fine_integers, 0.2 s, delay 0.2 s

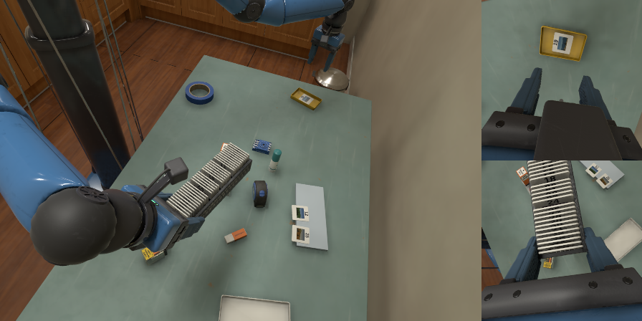R 583 167 309, -31 53 -79, 86 51 0, 62. L 98 813 181, 0 0 -100, 86 50 0, 57. Base. Camera 822 127 773, -53 31 -79, 38 92 11
58339,16721,30891,-12601,-22024,-4272,6151,9753,81285,18098,15646,27200,-17,5710,0,0,0

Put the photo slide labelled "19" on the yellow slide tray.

52565,13988,23528,-10907,-22810,-3697,5173,9795,81282,23501,15682,27259,-53,5710,-9,4,-2
